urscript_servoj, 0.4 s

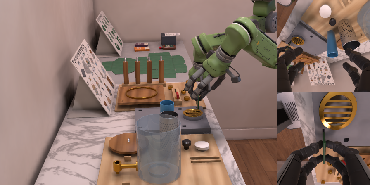R joints -34 -20 96 19 36 -133 89, 423 -30 91, -3 -27 -96, 99 -15 1, 0, tips 18 -6 146, 18 9 146, -18 8 146, -18 -7 146. L joints 29 -17 85 54 98 -148 -96, 512 274 243, 33 -47 -82, 82 57 0, 94, tips 19 55 147, 18 -55 147, -18 -55 147, -18 54 147. Torso joints 823. Base. Camera 914 1474 697, -14 -93 -35, -99 17 -4
servoj([-0.5906, -0.3507, 1.6669, 0.3382, 0.6353, -2.3148, 1.5508]) # right
rq_move(255) # right
set_thumb([0.018, -0.006, 0.146]) # right
set_index([0.018, 0.009, 0.146]) # right
set_middle([-0.018, 0.008, 0.146]) # right
set_ring([-0.018, -0.007, 0.146]) # right
servoj([0.5083, -0.2955, 1.4831, 0.9415, 1.7147, -2.5814, -1.6807]) # left
rq_move(65) # left
set_thumb([0.019, 0.055, 0.147]) # left
set_index([0.018, -0.055, 0.147]) # left
set_middle([-0.018, -0.055, 0.147]) # left
set_ring([-0.018, 0.054, 0.147]) # left
set_torso([0.823])
set_base([0.000, 0.000, 0.0000])

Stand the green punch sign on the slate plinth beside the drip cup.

servoj([-0.5889, -0.3536, 1.6191, 0.3953, 0.6478, -2.3224, 1.5539]) # right
rq_move(254) # right
set_thumb([0.018, 0.010, 0.138]) # right
set_index([0.018, -0.014, 0.133]) # right
set_middle([-0.018, -0.015, 0.134]) # right
set_ring([-0.018, 0.015, 0.134]) # right
servoj([0.5083, -0.3046, 1.5218, 0.9061, 1.7049, -2.5711, -1.6930]) # left
rq_move(64) # left
set_thumb([0.019, 0.056, 0.147]) # left
set_index([0.018, -0.054, 0.147]) # left
set_torso([0.819])
